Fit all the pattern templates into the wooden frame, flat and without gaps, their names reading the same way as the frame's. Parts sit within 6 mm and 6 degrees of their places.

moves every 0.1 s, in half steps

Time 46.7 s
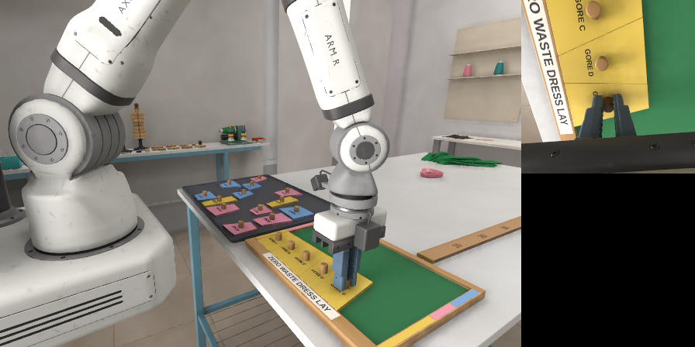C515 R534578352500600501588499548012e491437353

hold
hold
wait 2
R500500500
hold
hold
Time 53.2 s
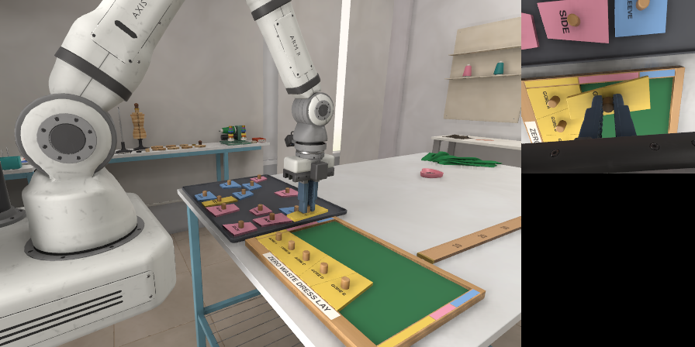C515 R526567407500600502587499549012e479432379

R523500391
R525500390
R525500390
R525500390
R525500390
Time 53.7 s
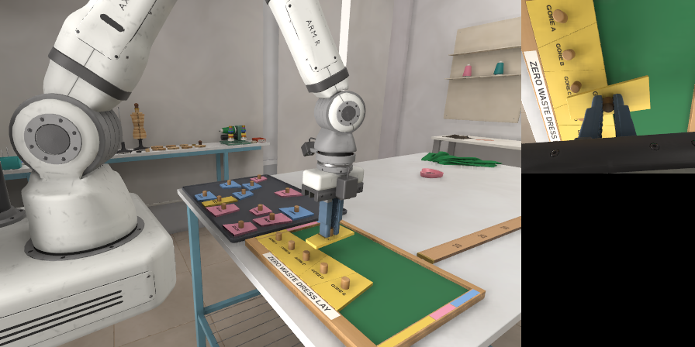C515 R533567374500600502587499549012e483431364

R525500390
R524504392498500501500
R523510398
R519522417
R513532441
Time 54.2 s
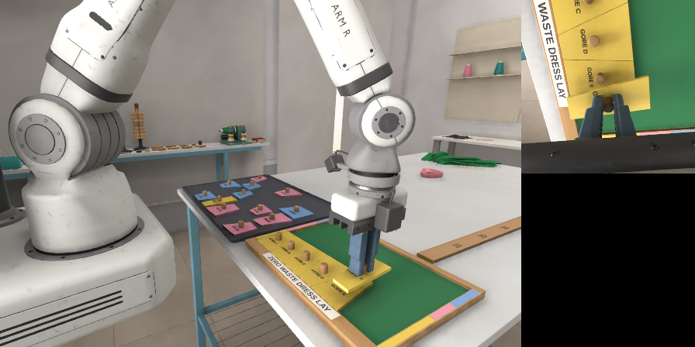C515 R539569347499600501587500549012e488434350

R508534468
R503526491
R500514500
hold
hold
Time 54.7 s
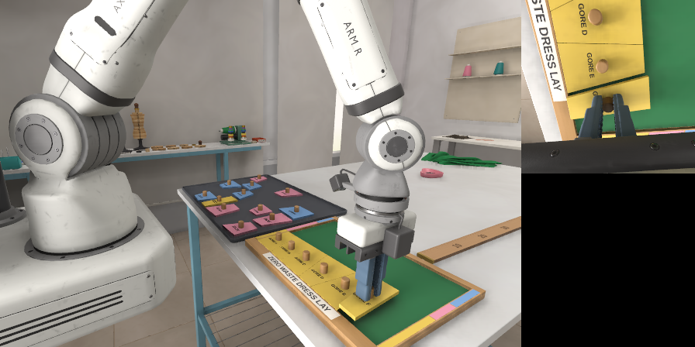C515 R540575343500600501587500549012e492438348

hold
R500504500
R500508500499502498500
R500512500
R498510501
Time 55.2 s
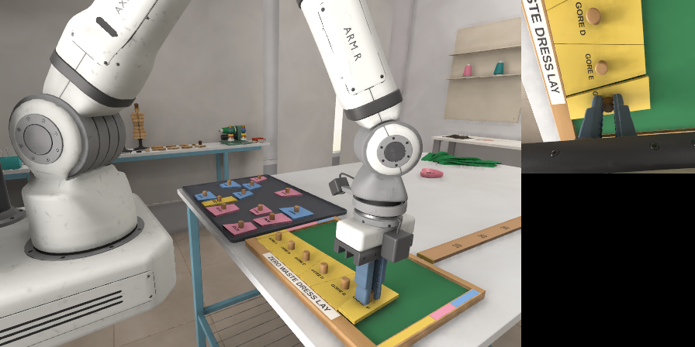C515 R540576343500600500588500548012e493438348

R497506499
R496504501
R497504499
R497504499
hold
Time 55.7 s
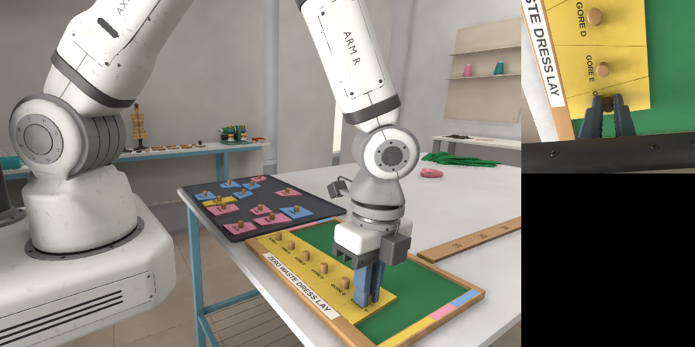C515 R540578343501600500587499549012e494439348

hold
R499502498501500502518
hold
R500502500500500500500
hold
hold
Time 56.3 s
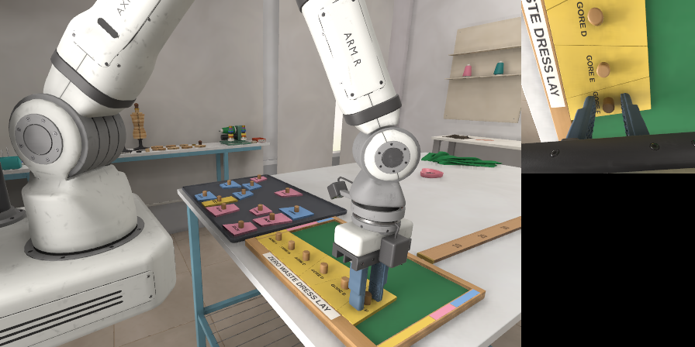C515 R540578343500600501587499549030e494439347

hold
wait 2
R500490500
R498480501
R491466511
R483456526
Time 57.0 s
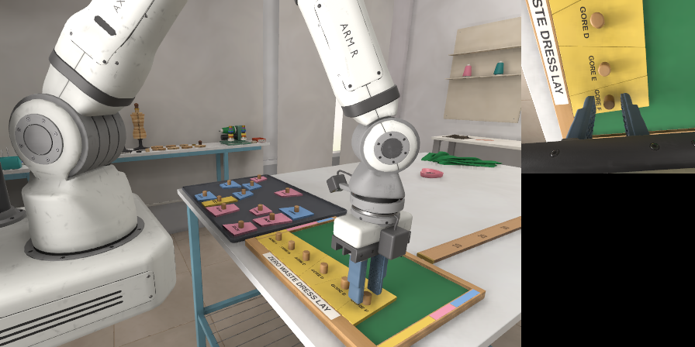C515 R539574344500600501587499549030e491437348

R468462553
R453476574
R445488587
R443496591
R443498591
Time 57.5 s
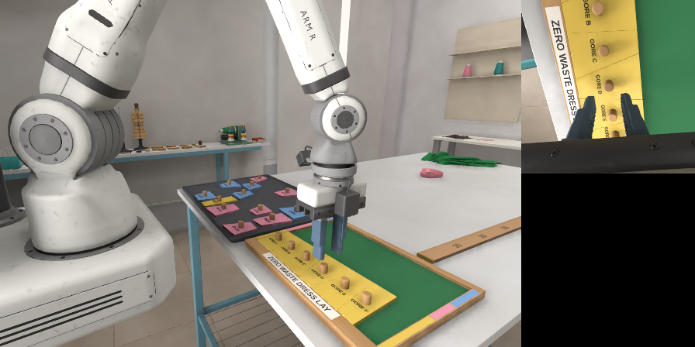C515 R528568361501600500587499549030e481430359

R443500591
R442500589
R440500590
R443498591
R444500593
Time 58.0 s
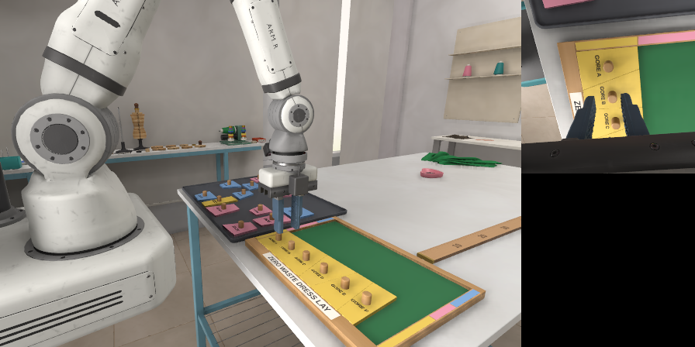C515 R511568388501600500587499549030e473427372

R443500591
R443500591
R443500591
R442500594
R442500594
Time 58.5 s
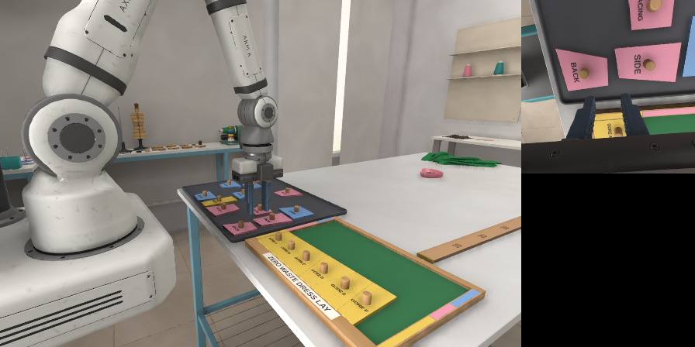C515 R496568412501600501587499549030e464427385

R444500593
R444500593
R444500593
R442500594
R442500594
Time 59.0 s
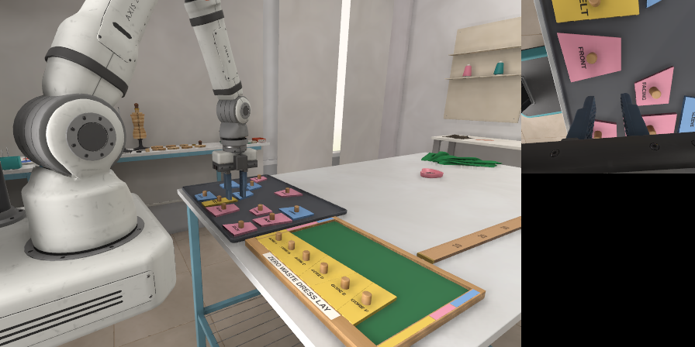C515 R480568437500600501587499549030e456429397

R444502593
R448506588
R455514573
R466520557
R482522534
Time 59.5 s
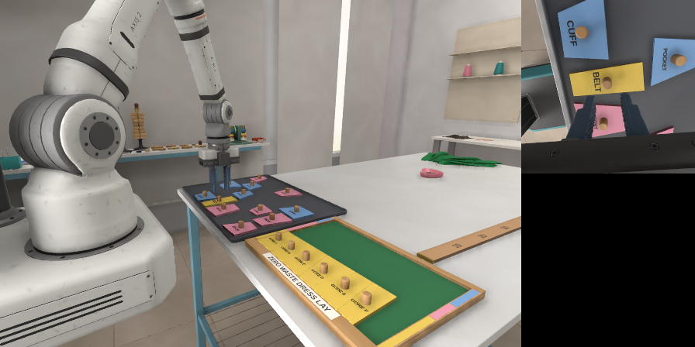C515 R468570456500600501587499549030e450434410

R493520514
hold
R498502501
hold
R500500500
R500502500
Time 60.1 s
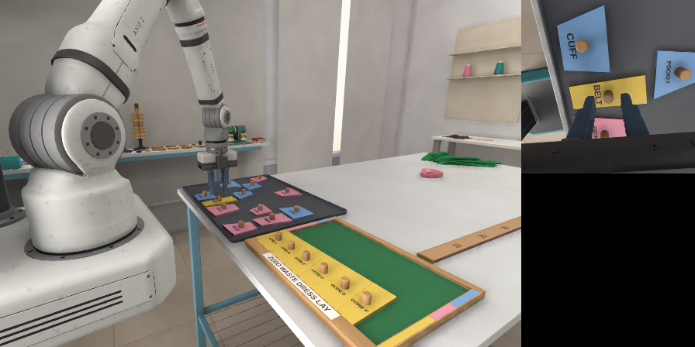C515 R466573459500600502587499549030e450436412

R500510500
R500520500
R500524500
R500522500
R500512500
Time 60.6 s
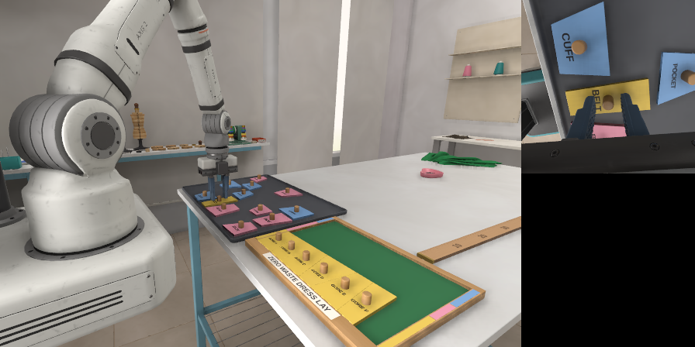C515 R466578459500600502587499549030e451439416

R500504500
hold
R500500500500500500470
hold
hold
hold
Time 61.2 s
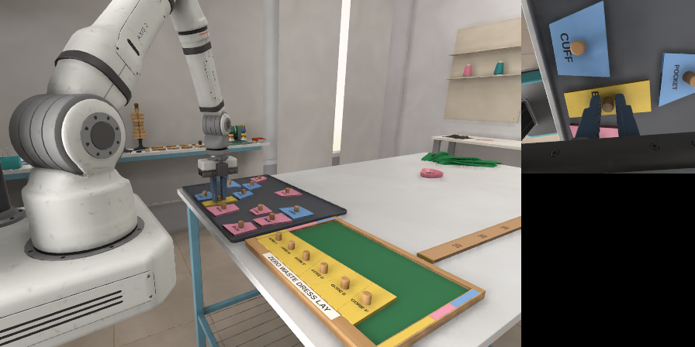C515 R466579459500600502587499549017e451439416

hold
hold
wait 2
R500490500
R502478499
R505462489
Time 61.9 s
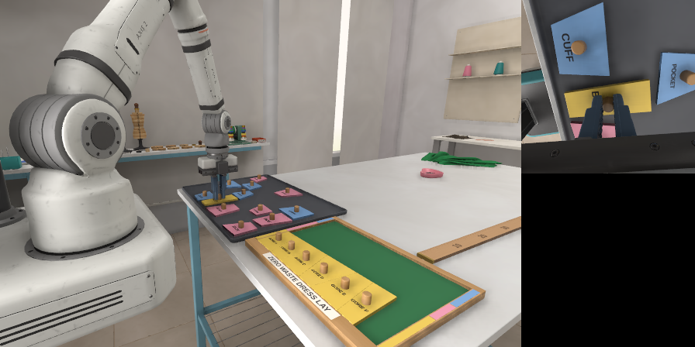C515 R466577459500600502587499549012e451438415

R513450477
R530452451
R546464428
R556480415
R557494409
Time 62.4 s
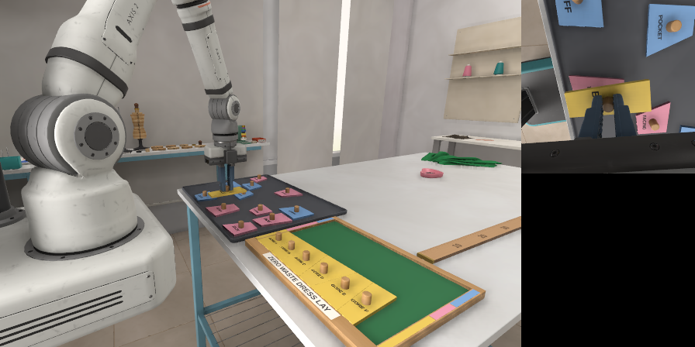C515 R475567445500600502587499549012e453430400

R556500407
R559500408
R559500408
R559500408
R559500408
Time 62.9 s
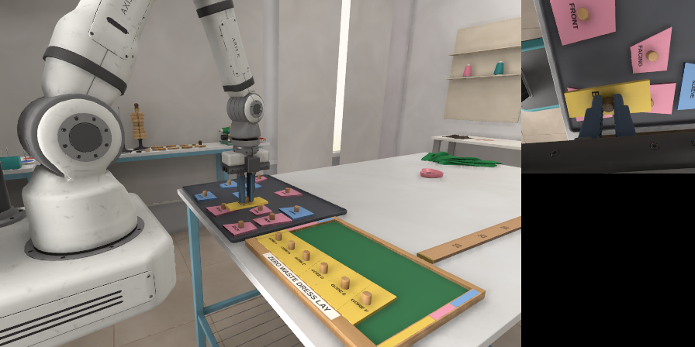C515 R491567420500600502587499549012e461426388

R559500408
R558500406
R559500408
R560500407
R560500407
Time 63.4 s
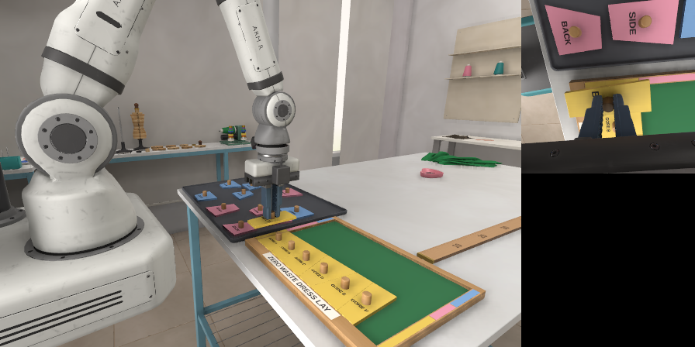C515 R507567395500600502587499549012e469426375

R560500407
R559500408
R560502410
R561502408
R560502407
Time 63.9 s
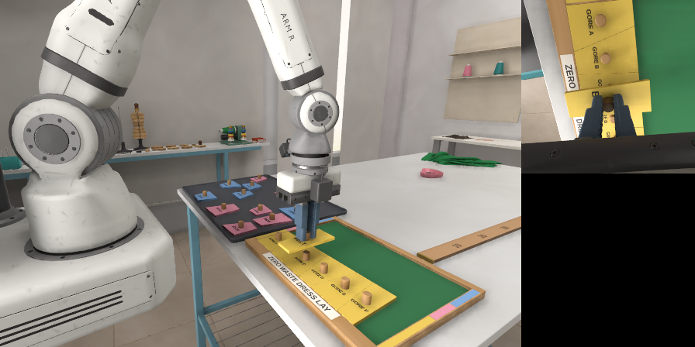C515 R522567371500600501587499549012e477428362

R560500407
R560500407
R561502408
R560506410498500501500
R556510415
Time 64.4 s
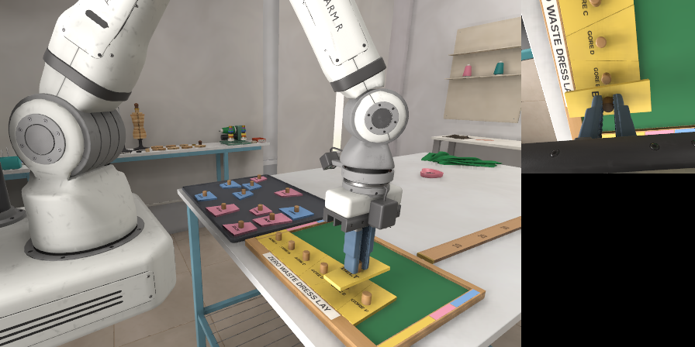C515 R537567348500600501587500549012e486433350

R544522432
R531532453
R517532474
R504524492
R500512500
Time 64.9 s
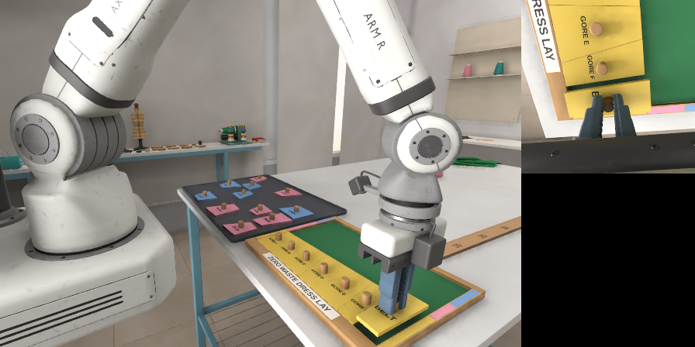C515 R545574334499600500587500549012e494440343

hold
hold
hold
R500504500
R500510500501500497500
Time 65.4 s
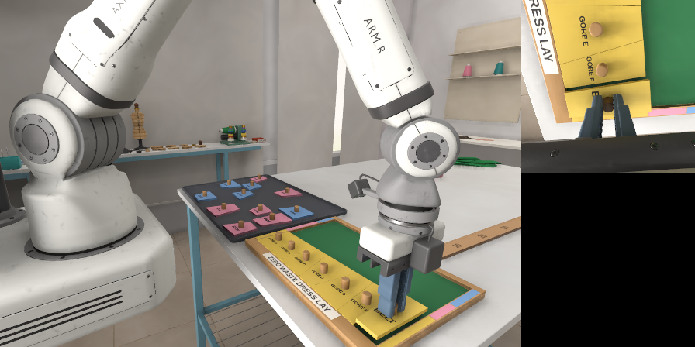C515 R546575335500600500587500549012e494440343

R500510500
R498508501
R497506499
R496506498
hold
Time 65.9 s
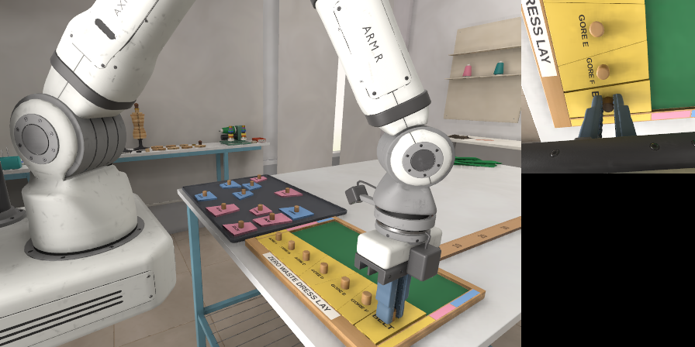C515 R545577334501600501587499549012e495441343

R500504500
hold
R500502500
hold
hold
R500502500500500500518
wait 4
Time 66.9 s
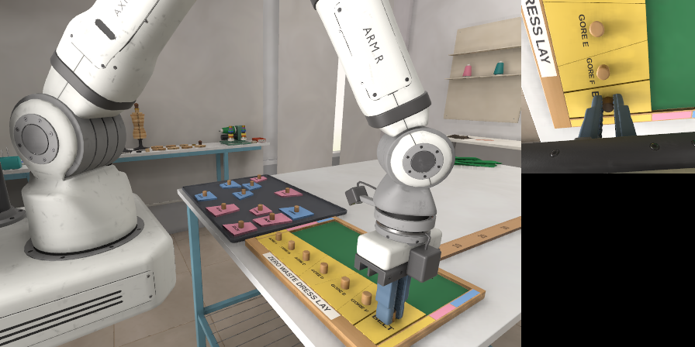C515 R545577334501600501587499549012e495441343

hold
hold
hold
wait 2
R500490500
R499478503
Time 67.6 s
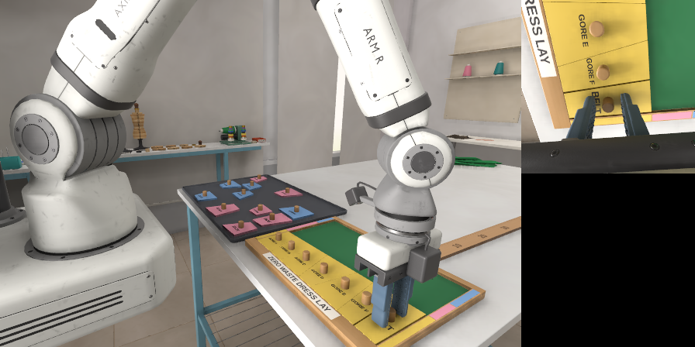C515 R545577334501600501587499549030e495441343

R496466515
R489458531
R480466559
R472478584
R467490599
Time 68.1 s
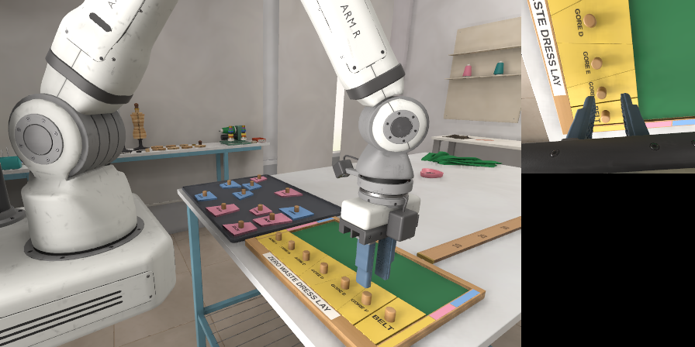C515 R541569347501600500587499549030e488434350

R465496603
R465498603
R468498603
R465500603
R465500603
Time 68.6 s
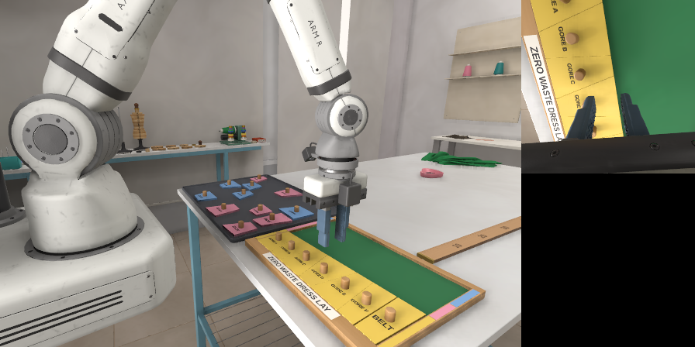C515 R532568374501600500587499549030e483431365

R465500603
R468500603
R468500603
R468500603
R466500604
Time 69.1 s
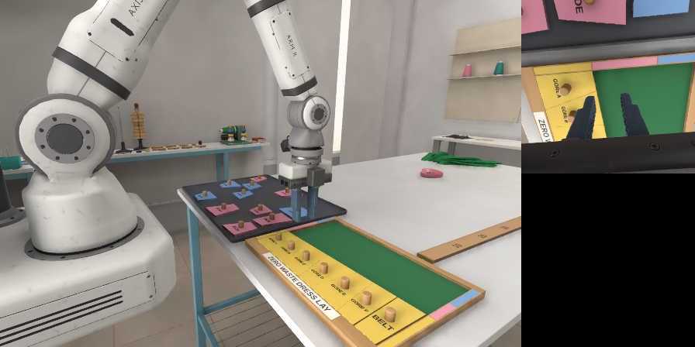C515 R523568402501600501587499549030e478432379

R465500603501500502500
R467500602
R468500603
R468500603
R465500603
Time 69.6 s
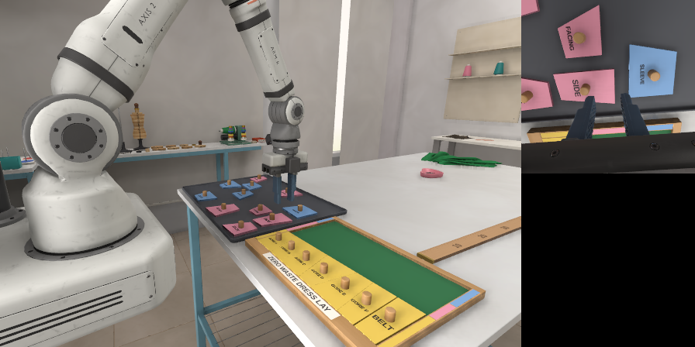C515 R513568430500600501587499549030e473434394

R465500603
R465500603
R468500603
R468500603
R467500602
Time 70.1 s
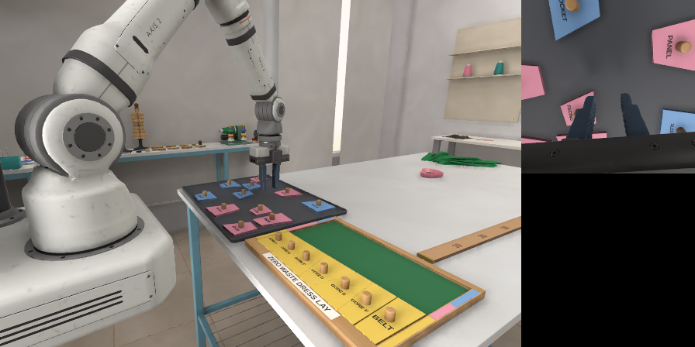C515 R505568455500600501587499549030e468440408

R467500602
R465500603
R465502603
R467502602
R471504597
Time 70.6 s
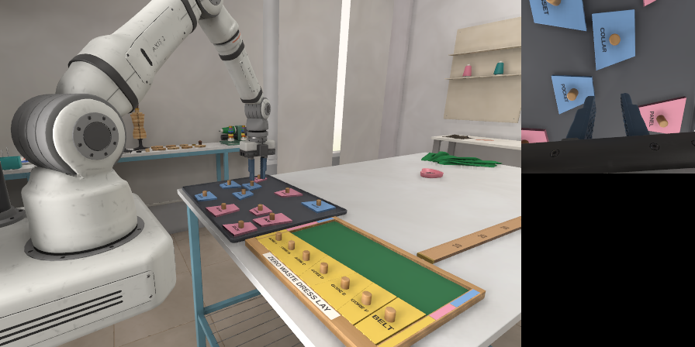C515 R495568486500600501587500549030e463450422

R474510580
R479518562
R487520538
R494518516
R499510506
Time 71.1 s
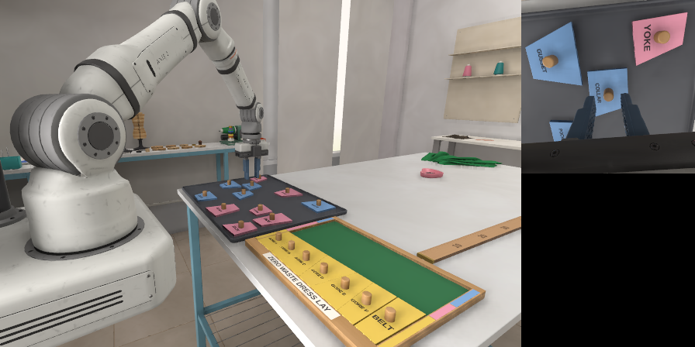C515 R490573500500600501587500549030e462459431

hold
hold
hold
hold
R499510498
R499520498
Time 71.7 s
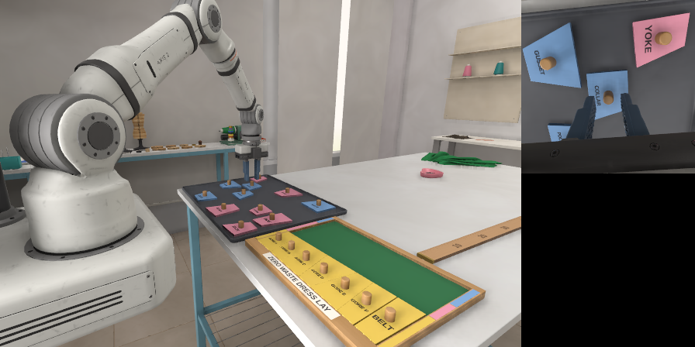C515 R490574500500600501587499549030e462459431

R500526500
R500522500
R500514500
hold
hold
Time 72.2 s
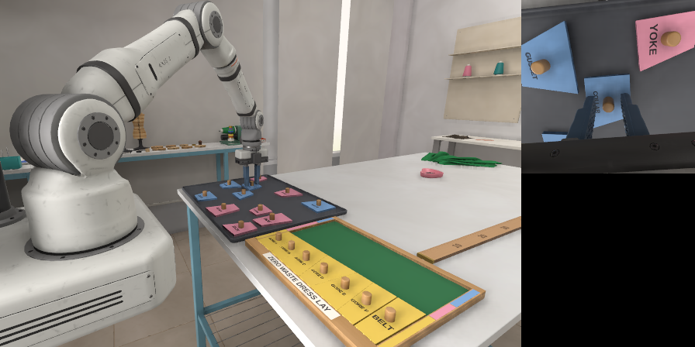C515 R490578500500600501587499549030e462462433

R500498500502500499470
hold
hold
hold
hold
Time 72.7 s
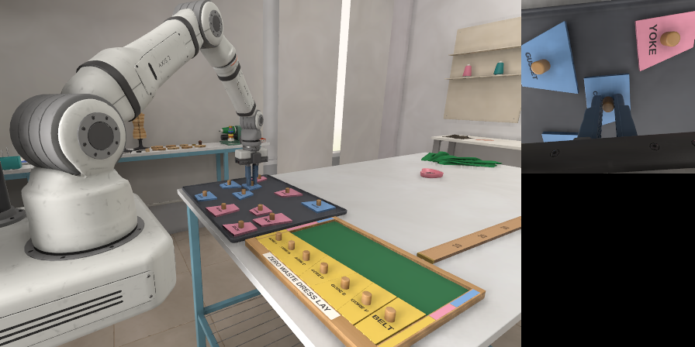C515 R490578500500600502587499549013e462462433

hold
hold
hold
R500490500
R501478497
R507460486
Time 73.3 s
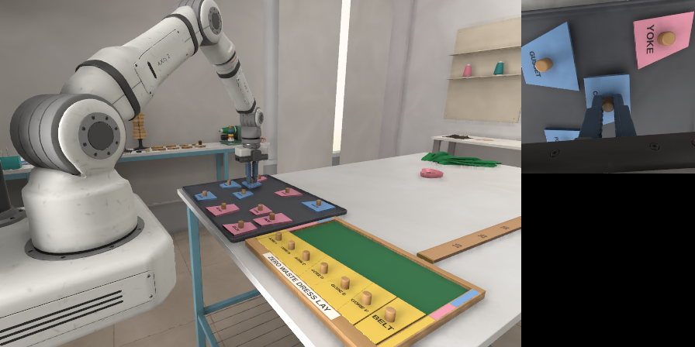C515 R490575500500600502587499549012e462460432

R517450472
R534454446
R547468423498500501500
R554482408
R556494405
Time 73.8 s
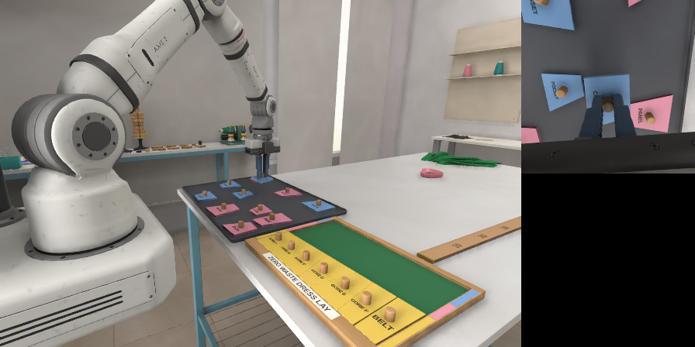C515 R501567482500600502587499549012e466449420

R558500403
R559500405
R559498405
R558498403
R558500403
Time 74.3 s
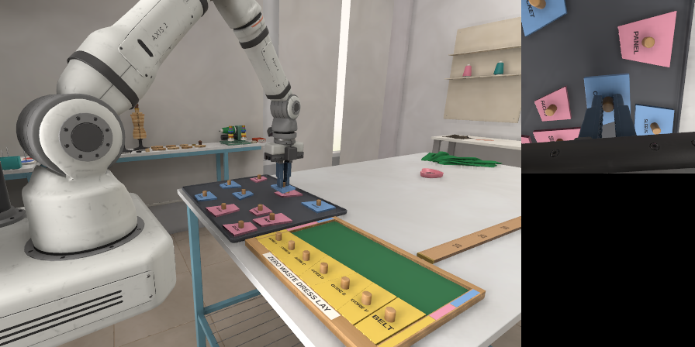C515 R517567456500600502587499549012e474443407

R556500405
R556500405
R558498403
R559498405
R558500406
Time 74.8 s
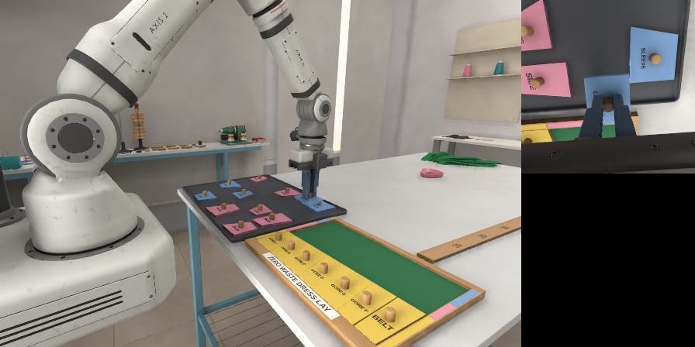C515 R533567430500600502587499549012e482440394

R556504407
R555508410
R545520427
R530532448
R515532473
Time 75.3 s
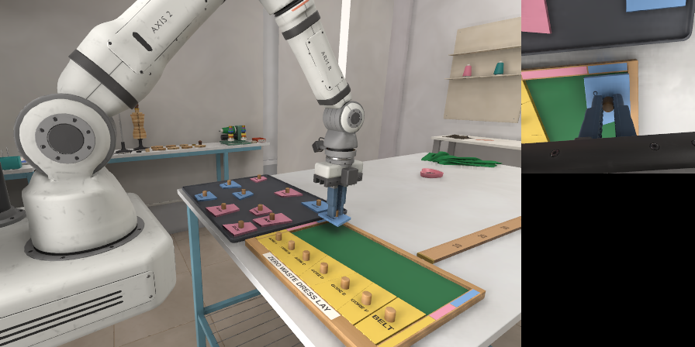C515 R545572411500600501587499549012e491442384

R506526491
R500514500
hold
hold
hold
R498504501501500497500
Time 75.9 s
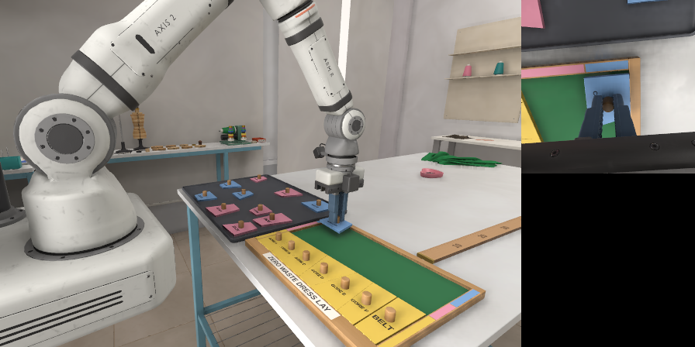C515 R545575410500600501587499549012e493444385

R498508501
R498510501
R500508500
R502506503
R501504504
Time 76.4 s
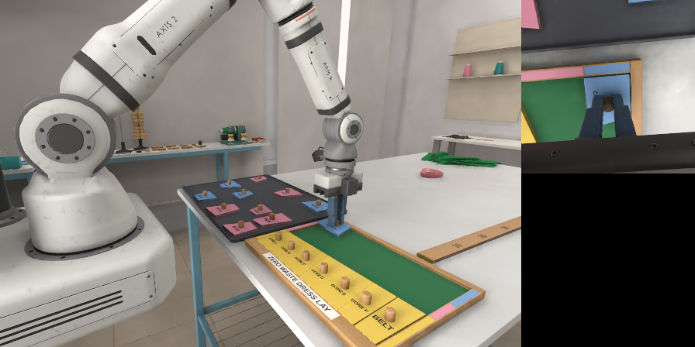C515 R545577411501600501587498549012e494445385

R501504504
R499504503
hold
hold
R499502503500498500518
hold
